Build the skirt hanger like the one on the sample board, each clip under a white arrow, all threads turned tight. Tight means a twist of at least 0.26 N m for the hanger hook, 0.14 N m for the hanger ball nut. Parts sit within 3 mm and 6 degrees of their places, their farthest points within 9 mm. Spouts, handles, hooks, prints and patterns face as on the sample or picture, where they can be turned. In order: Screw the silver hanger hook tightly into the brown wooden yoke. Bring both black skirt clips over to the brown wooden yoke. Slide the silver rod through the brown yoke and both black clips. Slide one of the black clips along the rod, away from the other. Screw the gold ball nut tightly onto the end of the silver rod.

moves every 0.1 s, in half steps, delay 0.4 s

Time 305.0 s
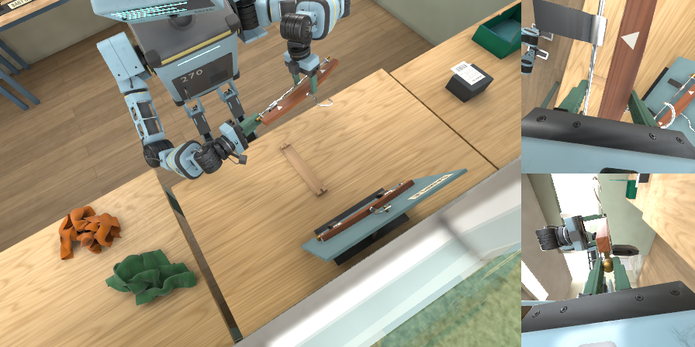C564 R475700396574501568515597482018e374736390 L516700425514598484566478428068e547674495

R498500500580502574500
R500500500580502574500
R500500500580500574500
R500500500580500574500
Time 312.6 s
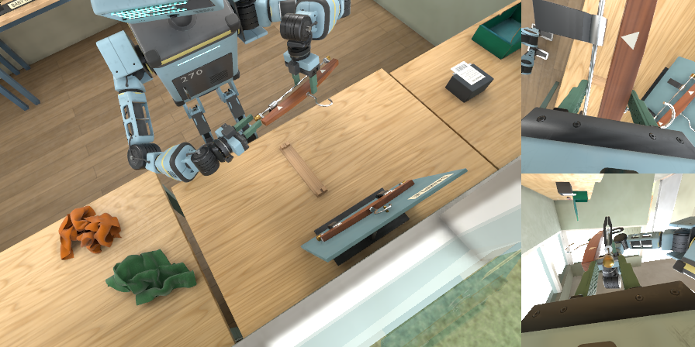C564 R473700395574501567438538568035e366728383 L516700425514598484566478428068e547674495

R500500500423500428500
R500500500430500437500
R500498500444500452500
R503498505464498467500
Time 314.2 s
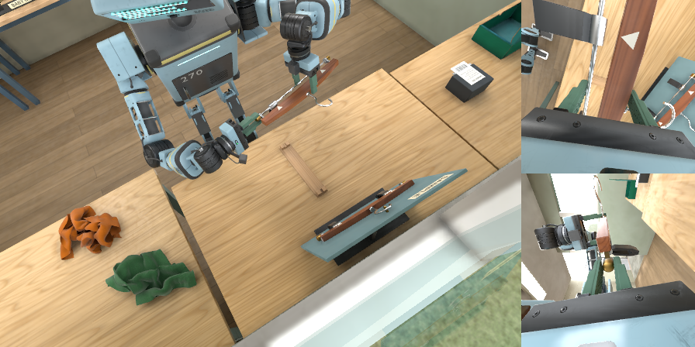C564 R475700397573501568517596480019e374736390 L516700425514598483566478428068e547674495

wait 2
R500500500516502512500
R500500500534502531500
R500500498555500550500
R500500500570502565500
R500500500577502570500e479480481
R500500500579502572500
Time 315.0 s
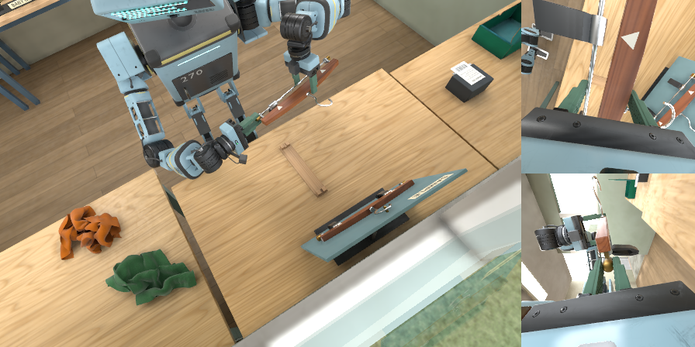C564 R475700397574501568510599487018e373736389 L516700425514598484566479428068e547674495

R500498500579502572500
R500500500578502574500
R500500500578502574500
R500500500578502574500
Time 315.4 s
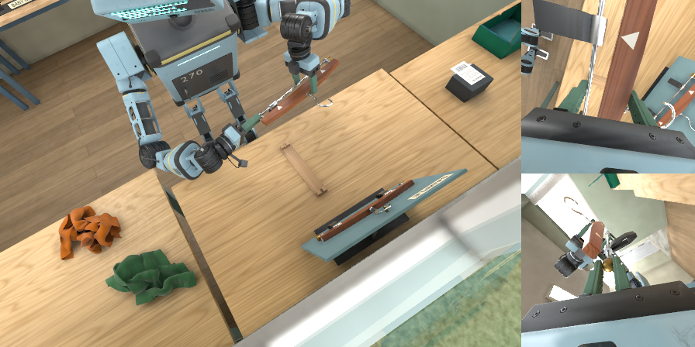C564 R475700397573501568465586536018e370731386 L516700425514598483566478428068e547674495

R500500498576502574500
R500500498576502574500
R500502500576502574500
R500502500576502574500e482464481
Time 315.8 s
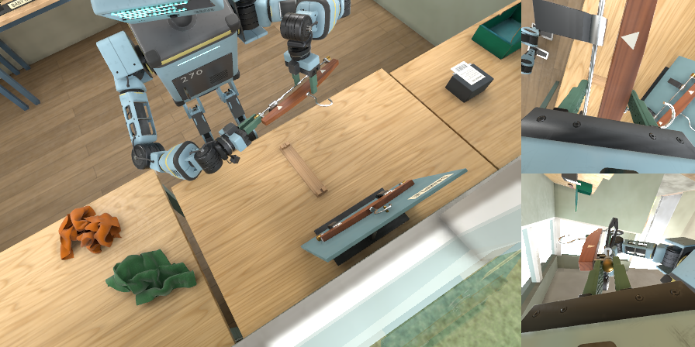C564 R475700397573500568434525571018e367727382 L516700425514598483566478428068e547674495

R500502500576502576500
R500500500576502576500
R500502500576502576500
R500502500576500574500
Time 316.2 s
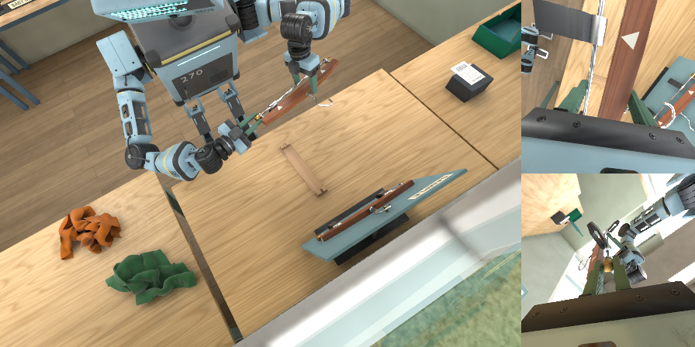C564 R475700397573499568441449563018e364721379 L516700425514598483566478428068e547675495

R500502500576500574500
R500502500576500576500
R500500500576500576500
R500502500576500576500e494452489
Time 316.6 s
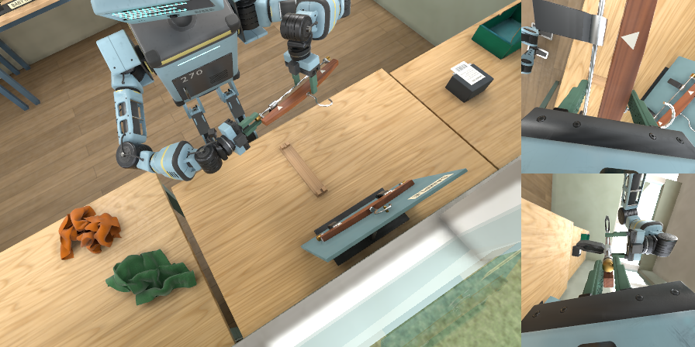C564 R475700397574499568483403517018e361714376 L516700425514598483567478429068e547675495

R498502500576500576500
R498502500576500574500
R500502500576500574500
R500502500576500574500
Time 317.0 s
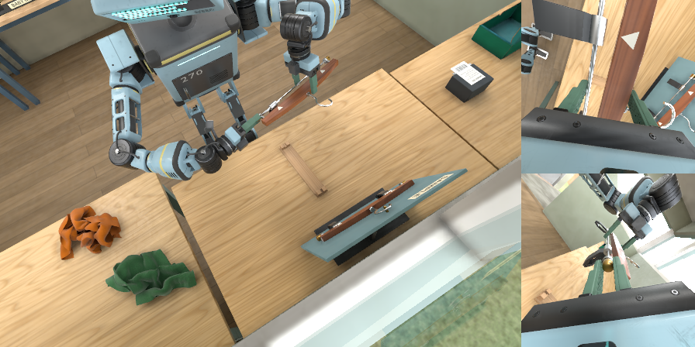C564 R475700397574499567535415461018e359706374 L516700425514598483567478429068e547674495

R498500500576500574500
R498502500578500574500
R498502500578500574500
R500502500578500576500e506450499
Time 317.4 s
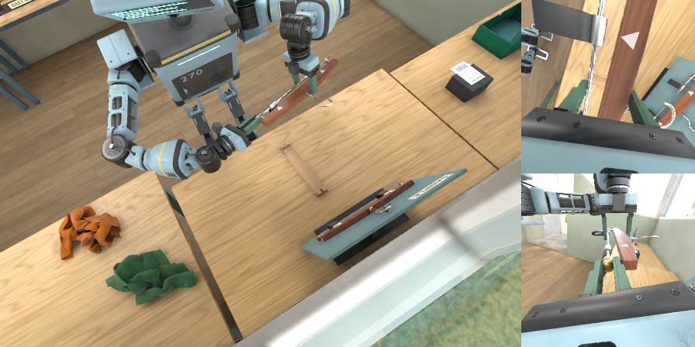C564 R475700396574500567565477428018e359698373 L516700425514598484567478429068e547674495

R500500500578500576500
R498500500578500576500
R498502498575502571500
R500500498568504564500
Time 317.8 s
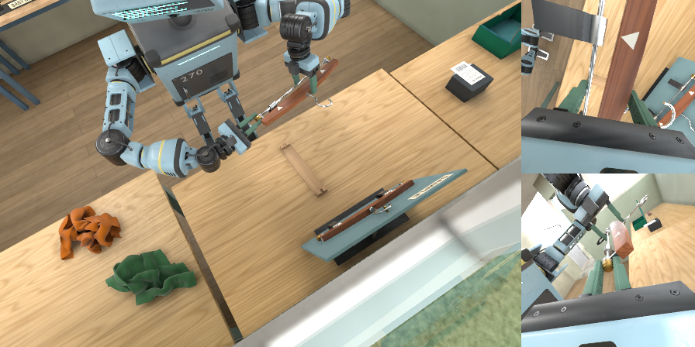C564 R475700397574500567558552437018e360690372 L516700425514598485566479428068e547674494

R500502498550504548500
R500502498532502531500
R500502498518502519500
R498500500510502512500
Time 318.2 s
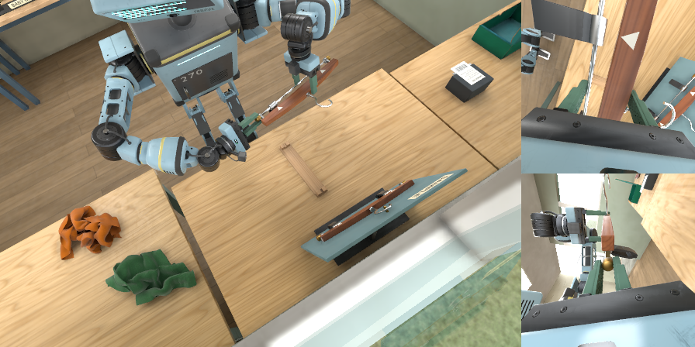C564 R475700397573501568518596479018e361682372 L516700425513598485567480428068e547674494

hold
hold
hold
R500502498
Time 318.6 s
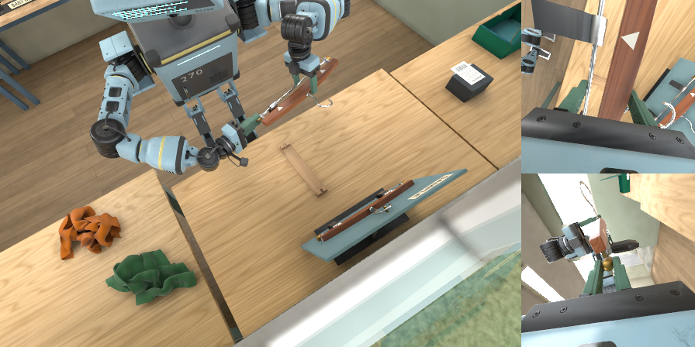C564 R475700397574501568500600499019e362680373 L516700425513598485567480429068e547674494

hold
hold
R498500500502500502510
R498500500502500502506
R498500498
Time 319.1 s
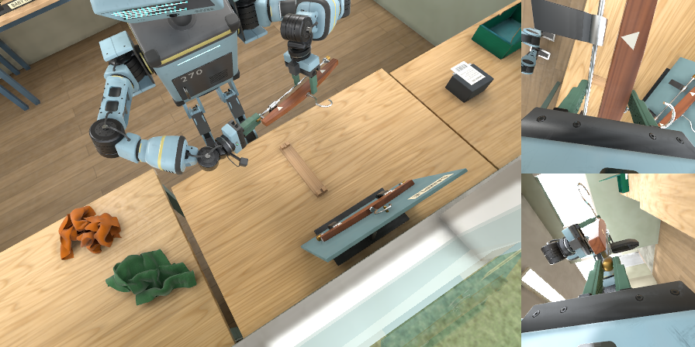C564 R475700397574500568499600500018e362680373 L516700425513598485567480428068e547674494

R484498486
R464500469
R466500469
hold
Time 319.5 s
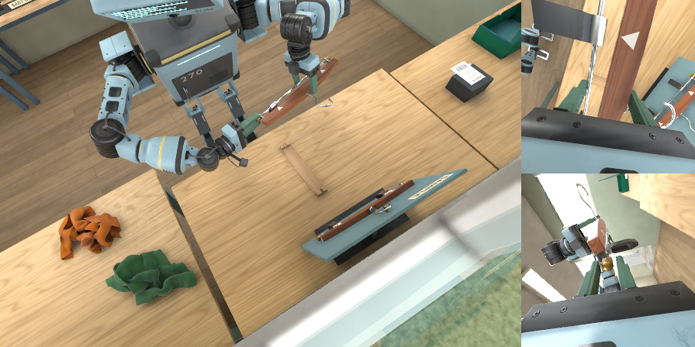C564 R475700396574500568498600501024e362680373 L516700425514598484566478428068e547674495

R498498500
hold
hold
hold
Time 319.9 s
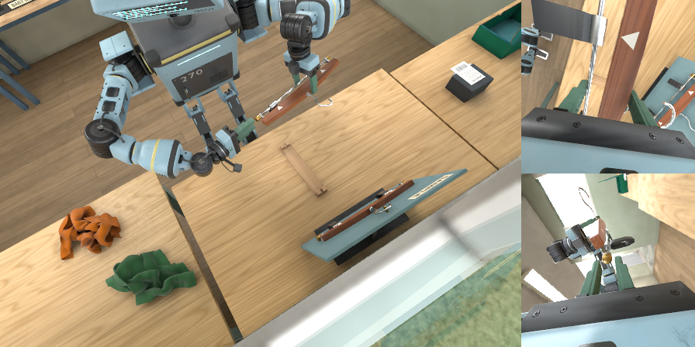C564 R469700391574501567498600501024e357679372 L516700425514598484566478428068e547674495

hold
hold
hold
hold
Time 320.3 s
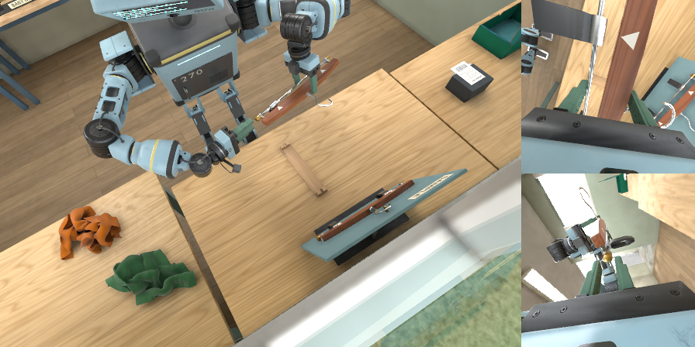C564 R470700392574501568498600501024e357679372 L516700425514598484566478428068e547674495

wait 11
R491500493494500497536 L490502497
R478500483489500492500 L479510491500500502500
R458502468479498491500 L462520482502502502500
R440504457469496493500 L447530474504502503500
R420506450458496500500e448454509 L432540468504502503500e482504443
R409510446452494509500 L424544465503502505500e477506436
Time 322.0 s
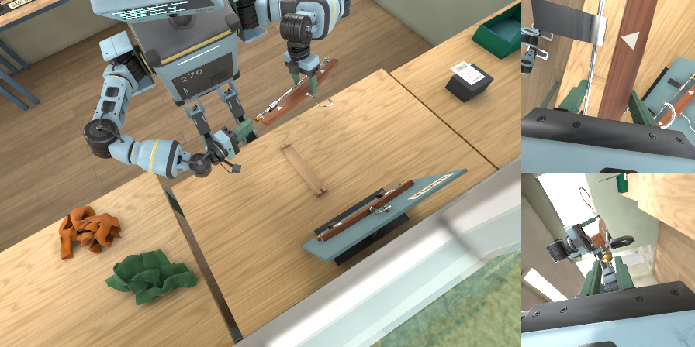C564 R468700391574501568499600498037e355679372 L515700424514598484566478428068e547674493

R402510448449494519500 L420546464503502505500e473508434
R398512449448492525500 L418546464503502505500
R396512449449490529500 L418546464503504505500
R397514447449488531500 L421548462505504507500
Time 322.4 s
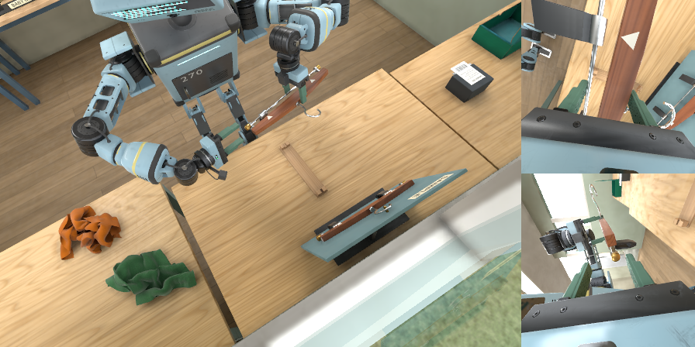C564 R454701381572517567502596473060e345671374 L503708418512598486566481427068e543676481

R397512447449488531500 L421548462
R395510446451486531500e462468525 L420546464503502505500
R393510446453484532500e461490517 L418546464503502505500
R393510444455482534500e464498515 L420548464503502505500
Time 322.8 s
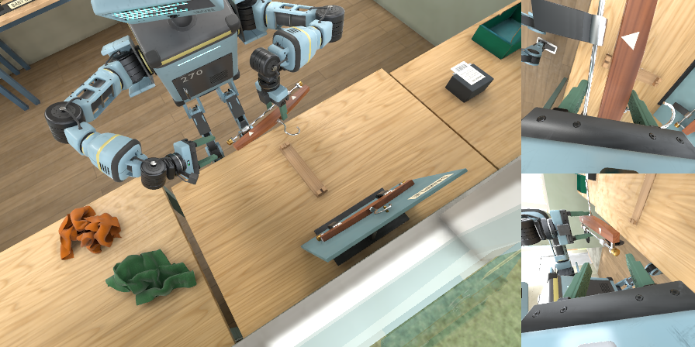C564 R433704370562553558489579440060e334659380 L486718410509599489565486426068e535679466

R395510444454480536500e466508511 L421548462503502505500
R395506444454480536500e466512509 L421546462503502505500
R397502445459480534500e468512510 L421544462503502505500
R400500447463480535500e472508510 L420546464503502505500
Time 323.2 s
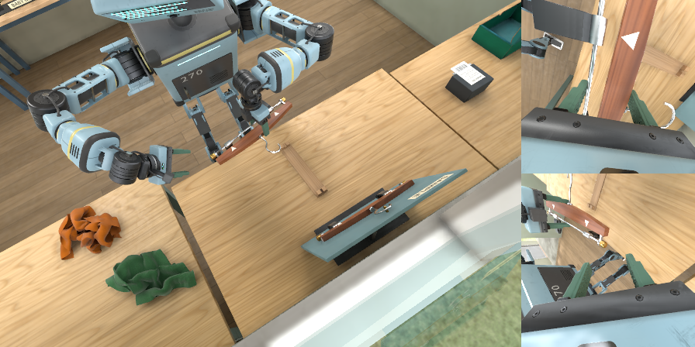C564 R410706359542582539482549415060e326655384 L469729402506600493565490424068e524684453

R417502456469484532500e477514507 L420548464503504507500
R438500467474488525500e481512505 L423544463503504505500
R464502481486492514500 L432544464503502505500
L447538464501500504500
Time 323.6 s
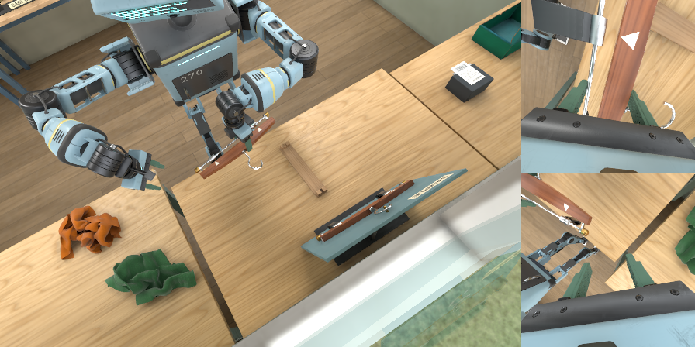C564 R388707347515598514487516402060e318658386 L452740394504600496564495423068e510690442

L471530465501500504500
L495522467
L513518466
L523518467
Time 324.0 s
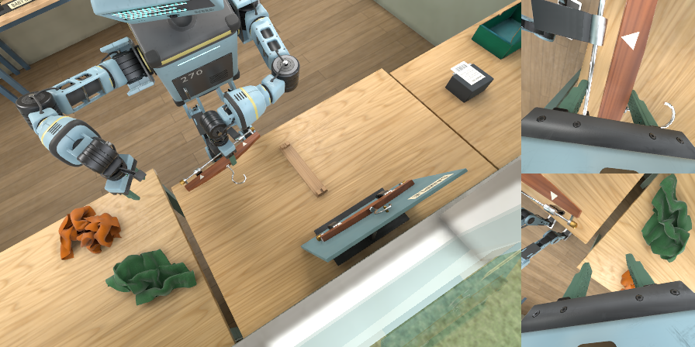C564 R376707341500600500493500400060e316659387 L437750386501600499563499422068e495696435

L525520469
L524524471
L520524475
L520526477
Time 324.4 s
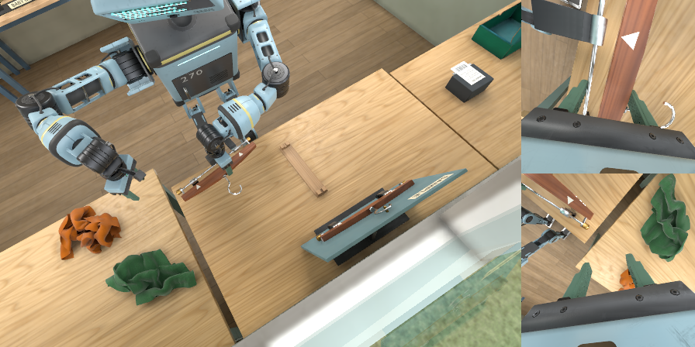C564 R377707341500600500493500400060e316659387 L436755378499600500563500422068e490699434

L517526480500502500500e488504498
L514526484
L510524487
L507524491
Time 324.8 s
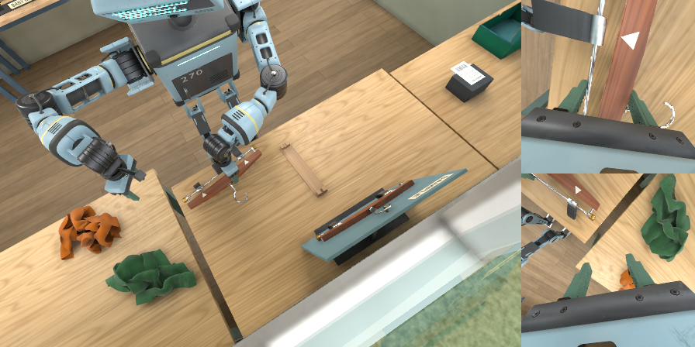C564 R377707341500600500493500400060e316659387 L441761373499600500563500422068e488702433

R500500500 L505516493
L505510495
L503506496
L500504498500500500515
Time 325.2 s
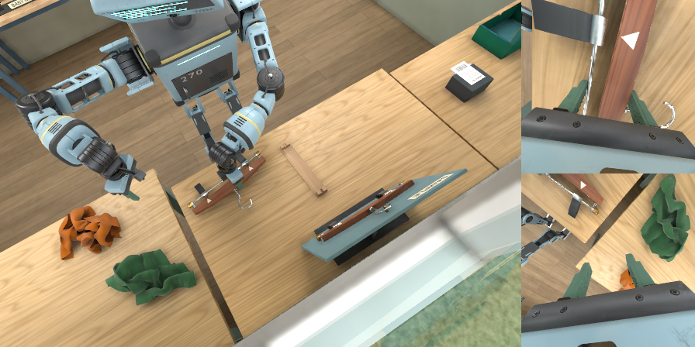C564 R377707341500600500493500400060e316659387 L443767369500600500562501422068e485703433

hold
hold
hold
hold
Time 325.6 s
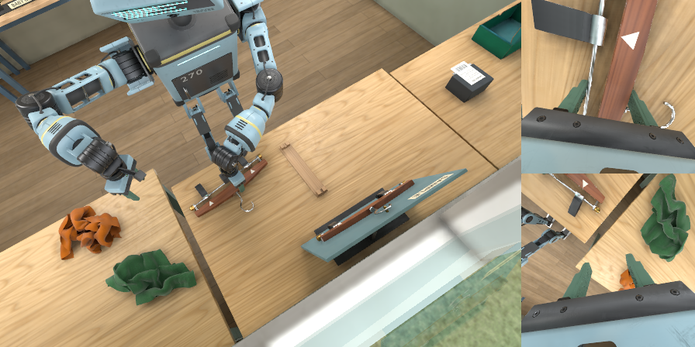C564 R377707341500600500493500400060e316659387 L444769368499600500562500422068e485705433

hold
L500496500
L500490500
L500480500
L502470498
L504456501
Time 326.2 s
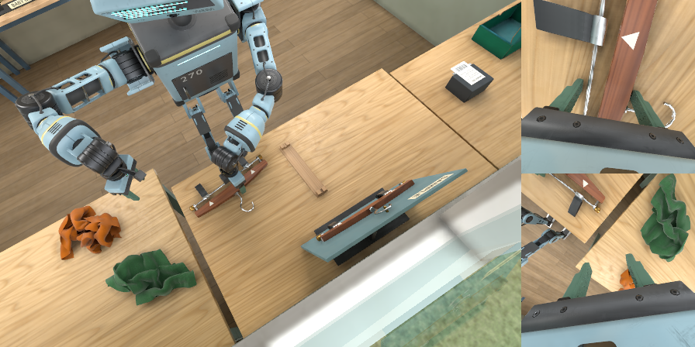C564 R377707341500600500493500400060e316659387 L444769368500600500562500422083e484704433

L508440503
L511422508
L515408510500498500500e530448502
L515406510e528446504
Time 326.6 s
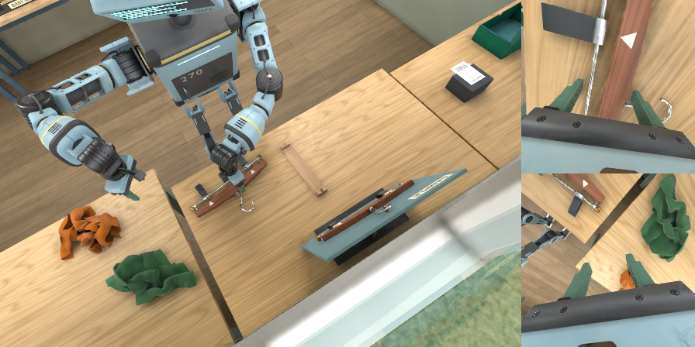C564 R377707341500600500493500400060e316659387 L444764368500600500562500422083e486701433

L515414510500500500500e522452503
L511436508
L507458505
L504480503
